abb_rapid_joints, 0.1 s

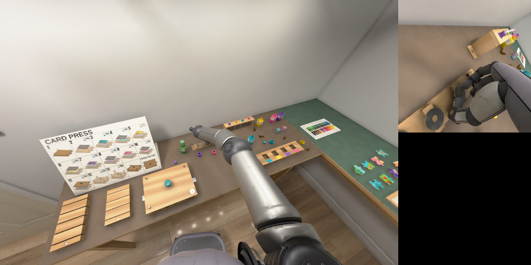R joints 83 1 39 39 86 61 -68, 637 -127 811, 0 -1 -100, 51 -86 1, 11, tips 14 22 91, 15 55 92, 6 37 62, -8 34 55. Torso joints 824. Base. Head -5 49. Camera 130 -8 1494, 66 -6 -75, -9 -100 0
MoveAbsJ [83.2,1.1,39.0,39.1,86.3,61.1,-68.4], vmax, fine, tool0;
g_MoveTo 10.9;
Set_thumb [14.2,22.4,91.1];
Set_index [14.5,54.8,91.8];
Set_middle [5.5,36.8,62.2];
Set_ring [-8.2,33.9,55.1];
Set_torso [824.1];
Set_base [0.0,0.0,0.0];
Set_head [-5.0,48.7];

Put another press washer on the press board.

g_MoveTo 7.4;
Set_thumb [14.7,24.3,90.1];
Set_index [15.1,49.8,91.8];
Set_middle [5.5,36.9,62.3];
Set_ring [-8.2,33.9,55.2];
Set_base [0.0,0.1,0.0];
